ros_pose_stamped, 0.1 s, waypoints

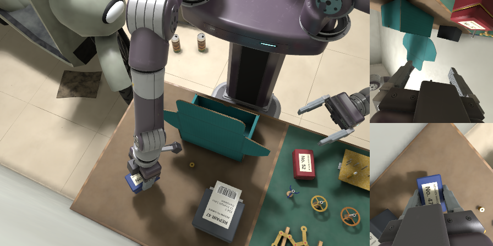R 594 -146 84, 29 -19 -94, -55 -84 0, 56. L 287 261 152, 72 -69 -7, 69 72 -4, 94. Base. Camera 708 131 926, -35 -24 -91, -40 91 -9
right_pose: {position: {x: 0.5941, y: -0.1456, z: 0.0845}, orientation: {x: 0.943, y: -0.281, z: 0.169, w: 0.051}}
right_gripper: {position: 0.0555}
left_pose: {position: {x: 0.2873, y: 0.2609, z: 0.1522}, orientation: {x: 0.259, y: 0.684, z: -0.265, w: 0.628}}
left_gripper: {position: 0.0940}
base: {forward: 0.0000, left: 0.0000, turn_left: 0.000}

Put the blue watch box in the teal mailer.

right_pose: {position: {x: 0.5950, y: -0.1459, z: 0.0857}, orientation: {x: 0.944, y: -0.280, z: 0.169, w: 0.045}}
right_gripper: {position: 0.0470}
left_pose: {position: {x: 0.2878, y: 0.2606, z: 0.1522}, orientation: {x: 0.260, y: 0.684, z: -0.265, w: 0.628}}
base: {forward: -0.0001, left: 0.0000, turn_left: 0.000}
